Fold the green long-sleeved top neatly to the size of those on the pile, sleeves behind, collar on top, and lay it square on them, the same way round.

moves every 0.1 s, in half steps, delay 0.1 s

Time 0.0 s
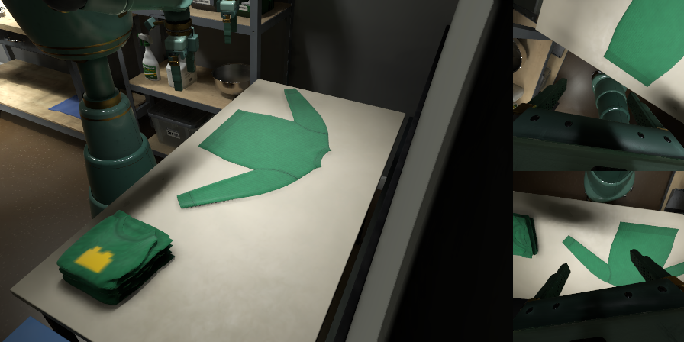C539 R451615487500600500514500599110e414540429 L476619587499600500487499401110e417581623

hold
B501501497
B505502490
R500500500 B511504480
B516506471
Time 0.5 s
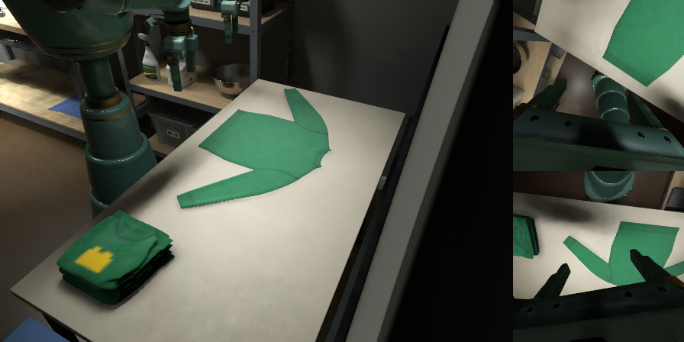C539 R451615486500600500515500599110e413540428 L478619585499600499485499401110e418581622

B520507463
B524508456
L498498499 B527509452
B528510450
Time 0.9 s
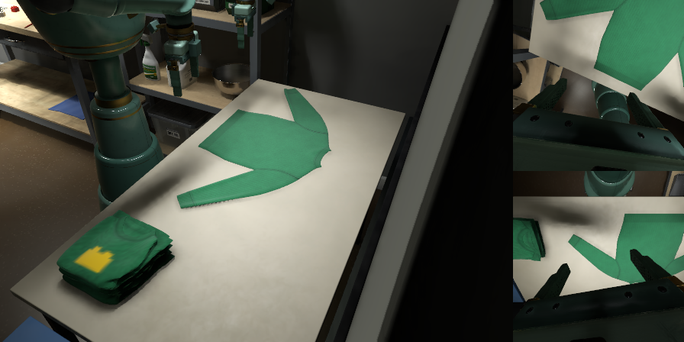C539 R454615478500600500527500596110e410540426 L492619573499600500474499404110e435581618

B527509450
B525509452
B523508457
B520507464
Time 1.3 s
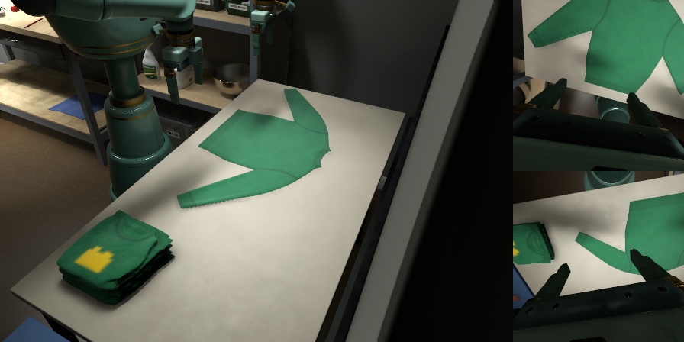C539 R455615468500600500540500592110e404540422 L507619557499600500460499408110e457581609

B515506473
B510504482
hold
hold
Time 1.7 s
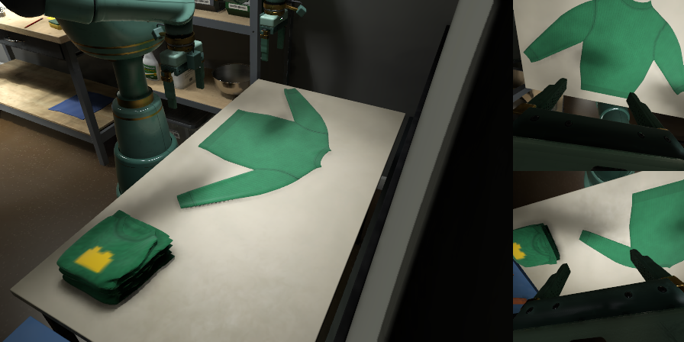C539 R456615463499600500546500589110e401540421 L513619548499600500454499411110e469581603

hold
hold
hold
R502498501e499506497 L502498501e506508501
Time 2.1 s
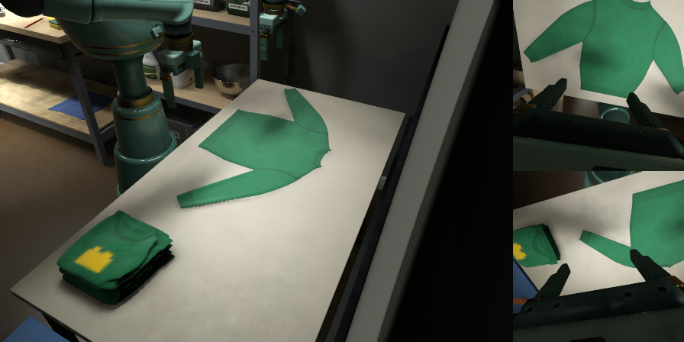C539 R455615463500600500546500589110e401540421 L513619548499600500454499411110e469581602

Re500510496 Le510514503
Re499512493 Le514518503
R498496499e499512493 Le518516505
Re499514493 L498498499e523518508
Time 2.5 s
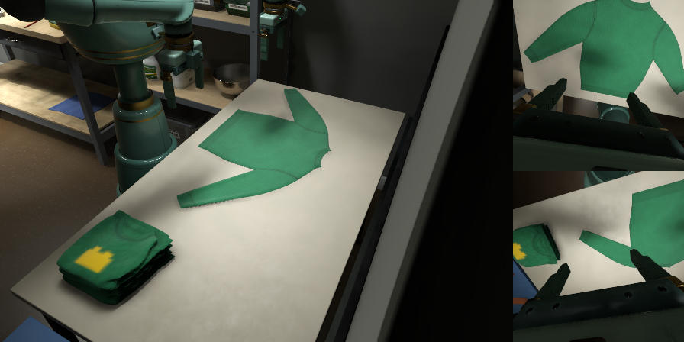C539 R455615463500600500546500589110e401542420 L513619548499600500454500411110e471583603

Re501518494 Le527516512
Re501520494 Le531516514
Re502520492 Le534512516
Re502520492 Le536510517
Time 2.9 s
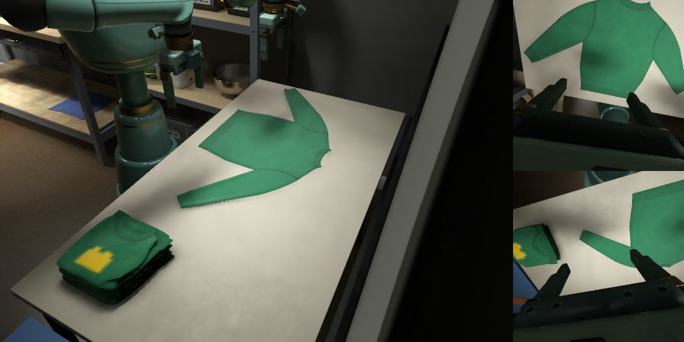C539 R456614463500600500546500589110e401546419 L513619548499600500454500411110e476587605

Re502520492 Le536506517
Re503520495 Le534506516
Re503520495 Le534504513
Re503522495 Le532504512
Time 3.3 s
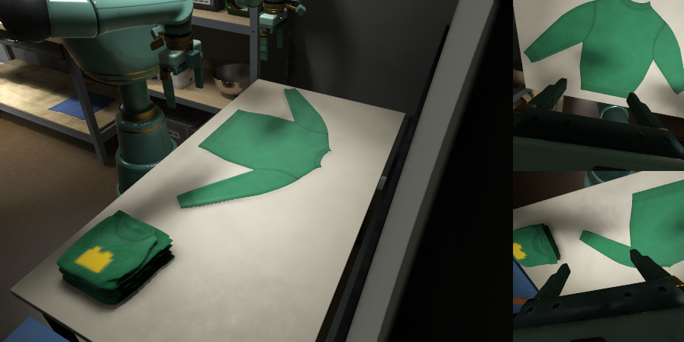C539 R455614463500600500546500589110e401550417 L513619548499600500454500411110e483589609

Re503520495 Le528504511
R500500500e503518495 L500500500e525504509
Re502514496 Le520502506
R500502500e502512496 Le515502506
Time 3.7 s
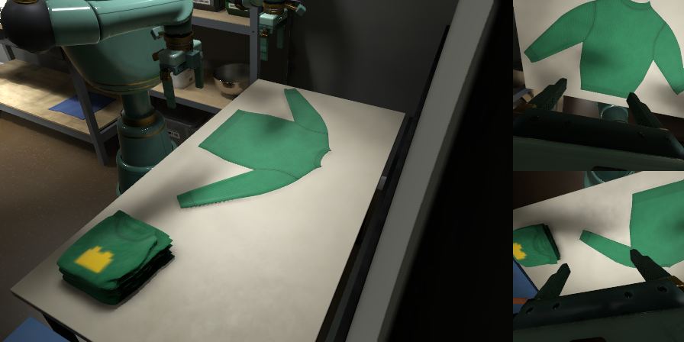C539 R456614463500600500546500589110e401554416 L513619548499600500454500411110e489590611

Re501510498 L500500500e512502504
R497502501 Le507504504
hold
hold
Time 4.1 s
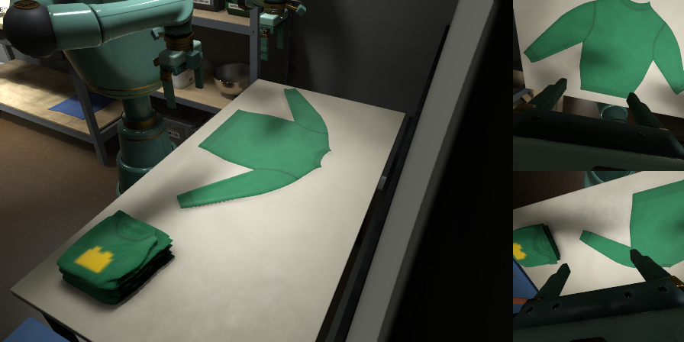C539 R455615463500600500546500589110e402556416 L513619548499600500454500411110e492590612

hold
R500502500 L498502499e503496504
R500510500e503502499 L500510500e514482516
R500524500e504508497 L500522500e523476526
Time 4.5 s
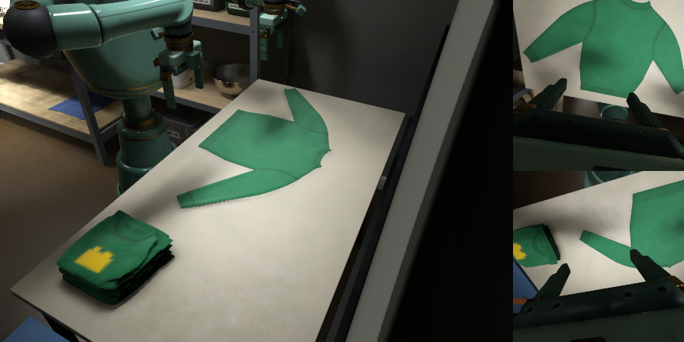C539 R456615463500600500546500589110e402556416 L513619548499600500453500411110e492590612

R500536500e505520496 L502536501e524482527
R500546500e506530497 L502546501e521496520
R500554500e506538497 L500554500e516508517
R498552499e506540497 L500552500e513516514
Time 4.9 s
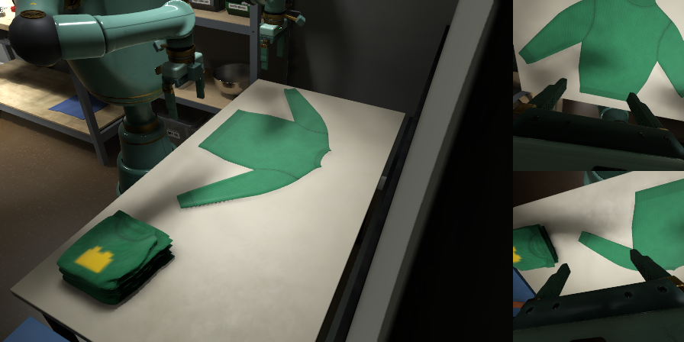C539 R456624463500600500546500589110e403560415 L513628548499600501454500411110e497586616

R497544501e505540496 L500544500e511520508
R499542502e505538496 L500540500e510522507
R500540500e506534497 L498538499e511522506
R500540500e507536495 L500540500e511526506
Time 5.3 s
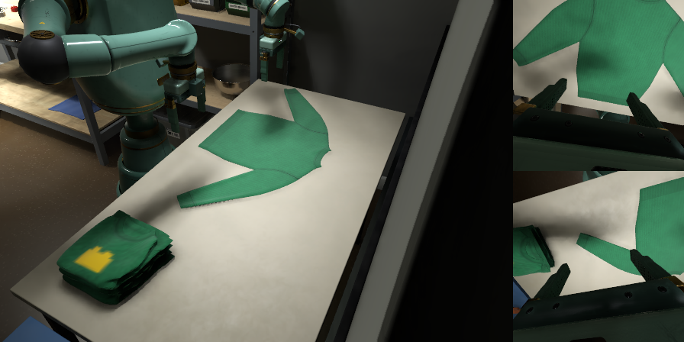C539 R456634463500600500546500589110e404568414 L513638548499600501454500411110e499590618

R498542499e507540495 L500542500e511528506
R500542500e507542495 L500542500e511530506
R500546500e507542495 L500544500e511530506
R499544502e507540495 L498544499e512530504
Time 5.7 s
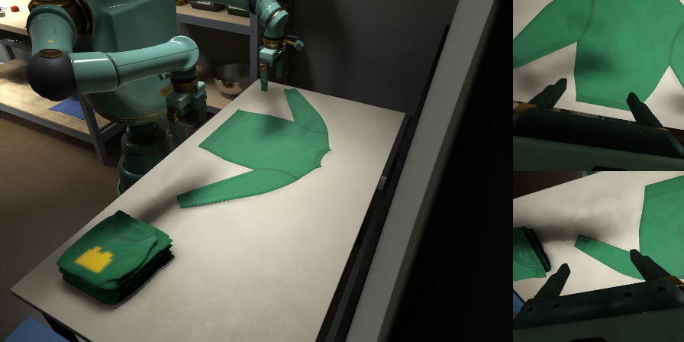C539 R456643463500600500546500589110e405577413 L513647548499600501454500411110e502596619

R499540502e507540495 L500542500e510530503
R498538499e507538495 L500538500e509528505
R498538499e507536495 L499538502e509526505
R500536500e507534495 L498536499e512524504
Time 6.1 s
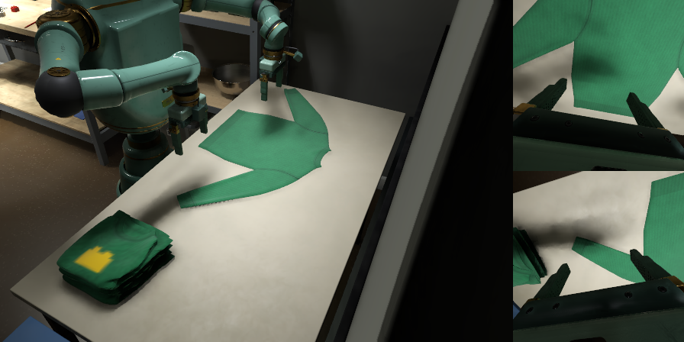C539 R456651463500600500546500589110e406585412 L513656548499600501454500411110e504602619

R499532502e508532493 L500530500498500499500e512522504
R497522501e508528493 L498522499e512516504
Re505512496 Le508502502
L499500502
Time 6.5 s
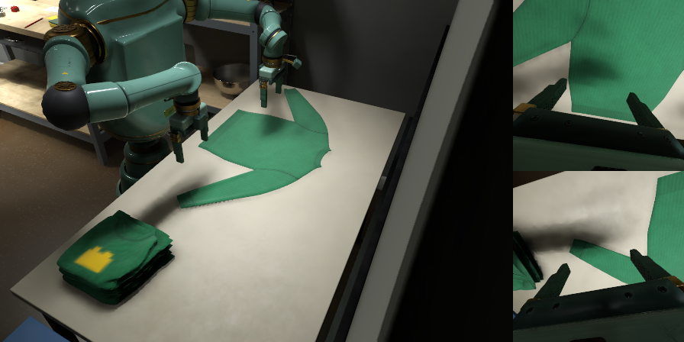C539 R456657463500600500546500589110e408592410 L513662548499600500454499411110e506607620

hold
hold
hold
R499508497500504500497 L504504514500496500497
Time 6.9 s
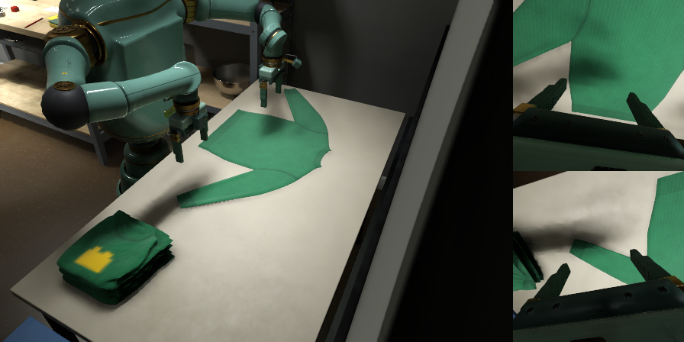C539 R455657463500600500546500589110e408592410 L513661548499600500454499411110e507606620

R497512494500508500492 L509506530500492500492
R496516491500510500500 L512506541500490500500
R497518489500512500495 L517508545500488500495
R497520489500514500500 L519508549500486500500
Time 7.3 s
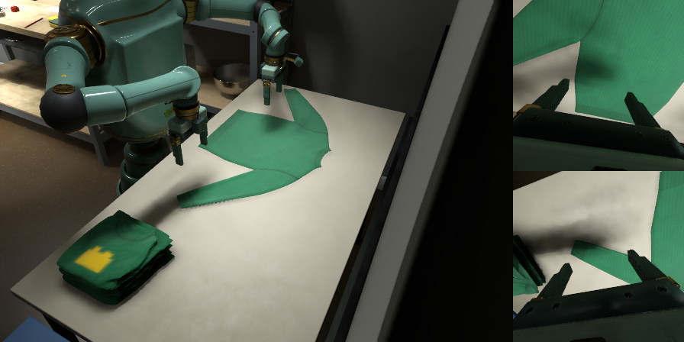C539 R455660462500600500551500586097e407593410 L515662554499600500459499409097e505606625

R495522488500514500494 L521508554500484500494
R495524488500516500500 L520510560500484500500
R494526486500518500493 L523512564501484498493
R495526484500518500500 L523512567501482498500
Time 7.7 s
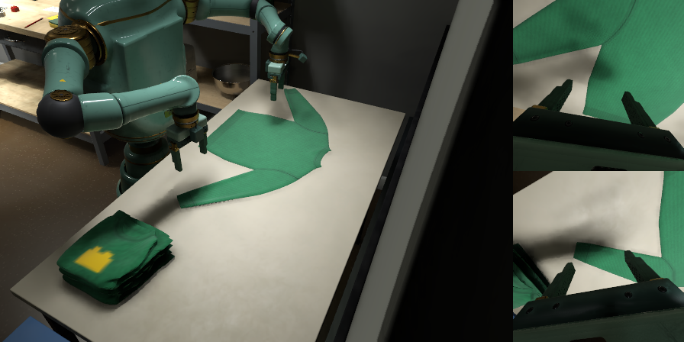C539 R454665459499600500561500579084e404596409 L520665566499600500470499405084e500605634

R495526484500518500493 L524512569500480500493
R495528484500518500500 L527510573500480500500
R493528483498520499493 L527512573500480500493
R492528485498520499500 L525512572500480500500
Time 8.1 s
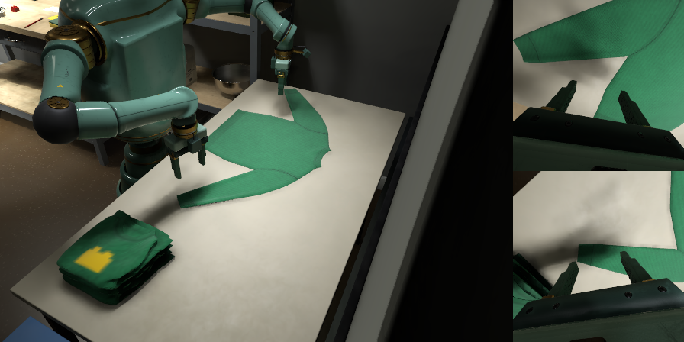C539 R453671456499600500571501571070e402599408 L525667580499600499483499401070e493602643

R495530484500520500493 L527512573500480500493
R495530484500520500500 L527512573501480498500
R495528484501518498494 L525512572501482498494
R495526484501518498500 L522510569501482498500
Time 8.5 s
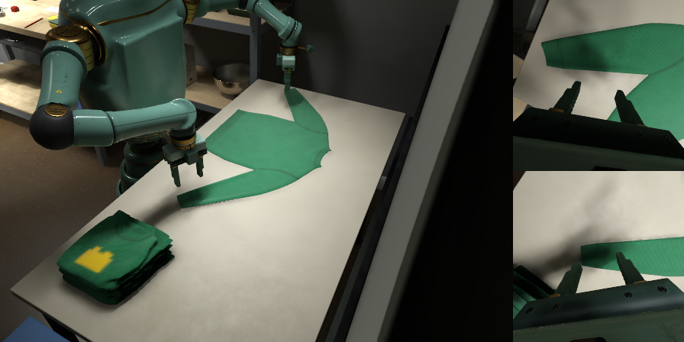C539 R452677452499600500581501559057e399602408 L531670595500600500498500400057e487600650

R494524486500518500495 L523510564500482500495
R496522486500516500500 L523510560502484501500
R495522488500514500495 L522508557500484500495
R495520488500514500500 L517508552501486498500
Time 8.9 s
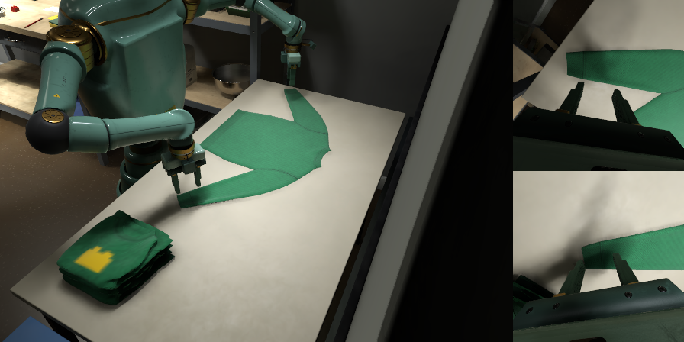C539 R451682449500600500587500549047e396605408 L536672608499600500510500401047e483598653

R495520488500514500497 L515508549501488498497
R497516489500512500500 L514506542500488500500
R498514492500508500500 L513504534500490500500
R497508496498504499500 L508502520
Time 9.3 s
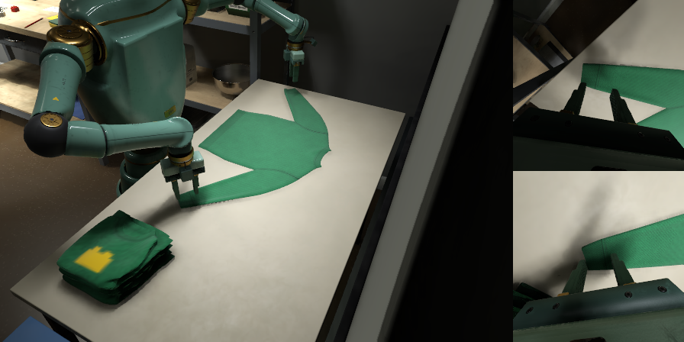C539 R450686447499600500591500541044e394607408 L539674618500600499520500402044e481597655

R498502499
L499500502
hold
R500500500
R500504500
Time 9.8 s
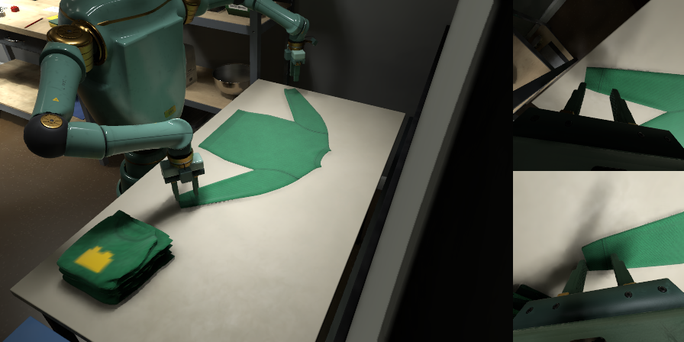C539 R450687446500600500592500540044e394608408 L540674620500600500521500402044e481597655

R500508500
R499512502
R499512502
R500512500502502501500
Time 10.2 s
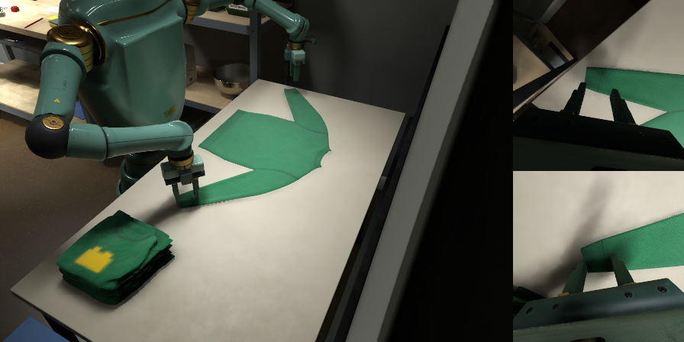C539 R450689447500600500592500540044e394609408 L540674620500600500521500402044e481597655

R498510499
R498510499
R500512500
R499512502
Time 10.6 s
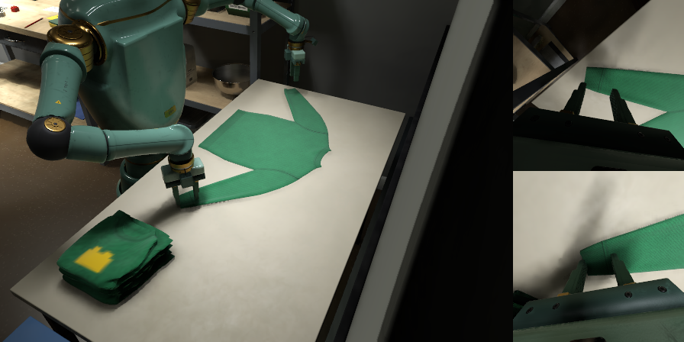C539 R450691446499600500592500539044e394610409 L540674620500600500521500402044e481597655

R498500499
hold
R500500500
hold
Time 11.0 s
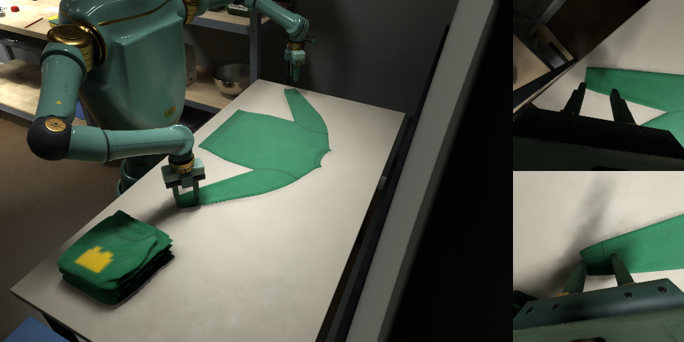C539 R450691446499600500592501539044e395610409 L540674620500600500521500402044e481597655

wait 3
R500502500
R500504500
hold
R500504500501500498494
hold
R502504501500500500494
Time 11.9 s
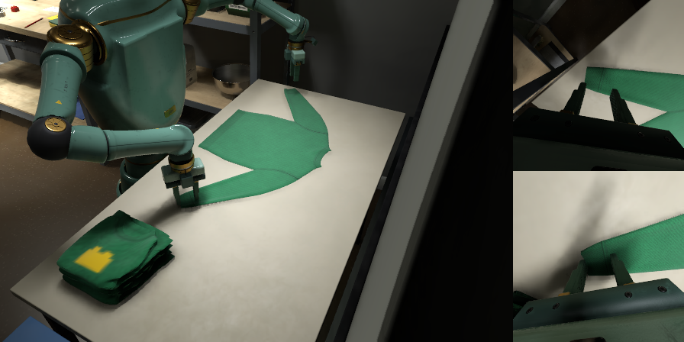C539 R450691446500600500592500539038e395610409 L540674620500600500521500402044e481597655

R504504502
R505504503500500500495
R505504503
R504504502500500500494
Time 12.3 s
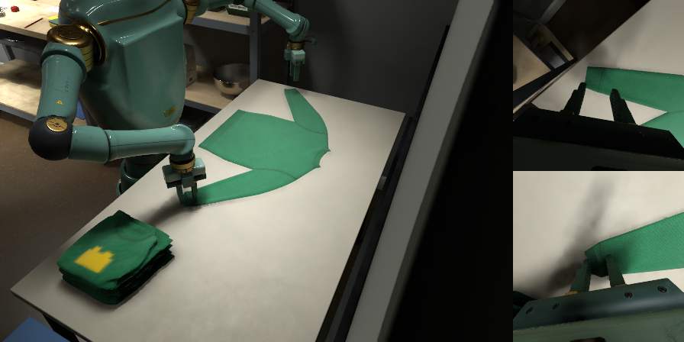C539 R451691447499600500592500539028e395610409 L540674620500600500521500402044e481597655

R504504502
R504504502501500498494
R505504503
R504504502500500500494
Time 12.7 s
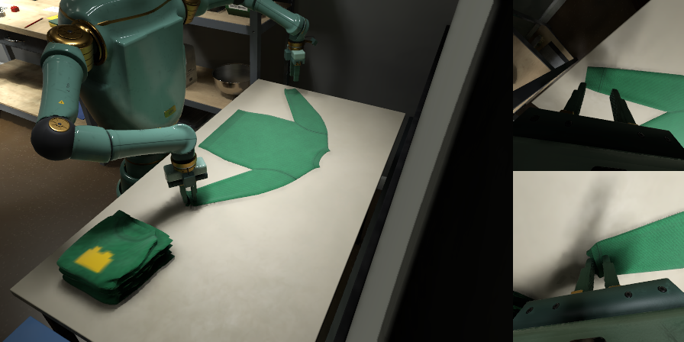C539 R452691447500600500592500539017e396610409 L540674620500600500521500402044e481597655

R504504502
R504504502500500500496
R505504503
R505506503
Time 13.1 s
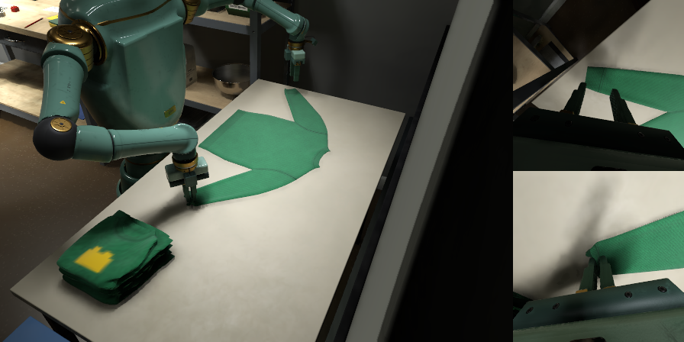C539 R453691448500600500592500539007e397610409 L540674620500600500521500402044e481597655

R505504503
R504504502
hold
hold
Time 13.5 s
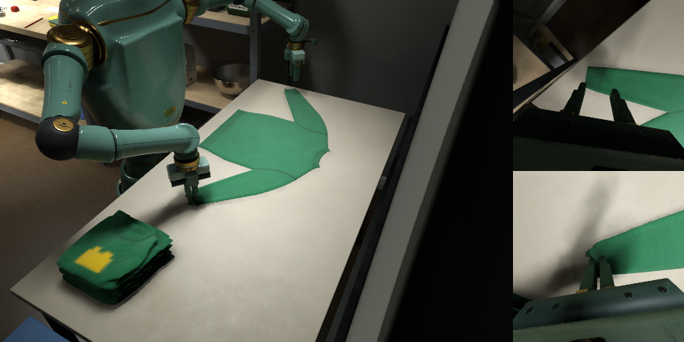C539 R454691448500600500592500539007e398611410 L540674620500600500521500402044e481597655

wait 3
R502490501499500497500
R504478505498498495500
R506470506497498494495
R503466506495498493500
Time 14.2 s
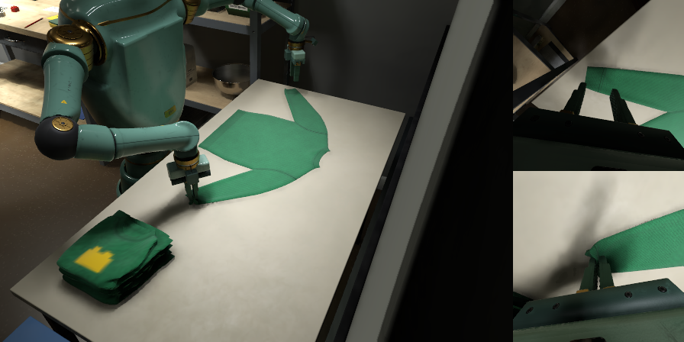C539 R454689449501600500592499540006e398610409 L540674620500600500521500402044e481597655

R504462509495496493500
R506460510497494494500
R506458514497494494500
R509456518497494494500
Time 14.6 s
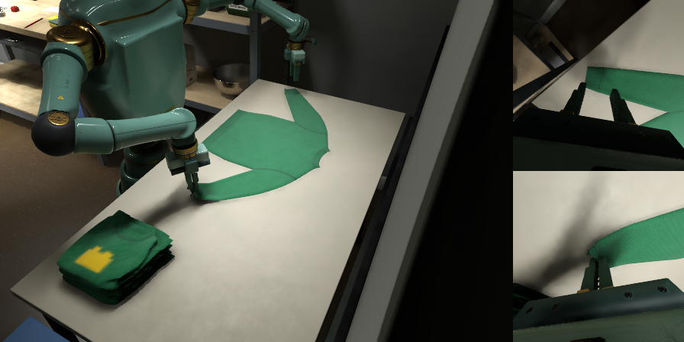C539 R455681450506600496591496542004e398606409 L540674620500600500521500402044e481597655

R509456521497492494500
R510456524495490493500
R511454526494488494500
R512456529496486495500
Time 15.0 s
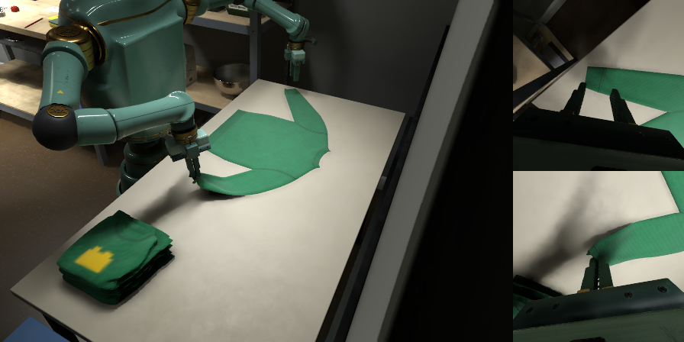C539 R458672454512599494588492548004e400603409 L540674620500600500521500402044e481597655

R515456535496482495500
R516456538495482497500
R519456542494480499500
R519460546494478499500
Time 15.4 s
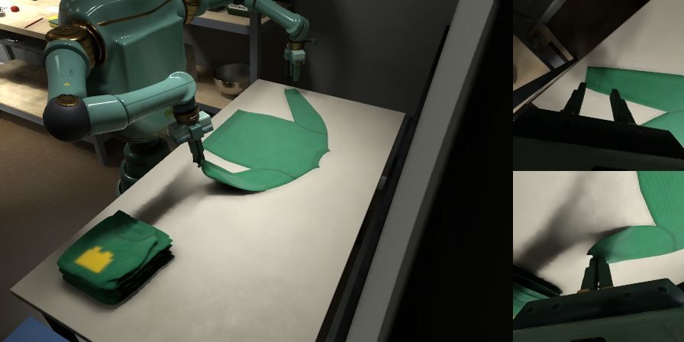C539 R461663461516598492581492558004e407598410 L540674620500600500521500402044e481597655

R519462549494476499500
R520464551491476500500
R523468555491474500500
R524472558491472500500
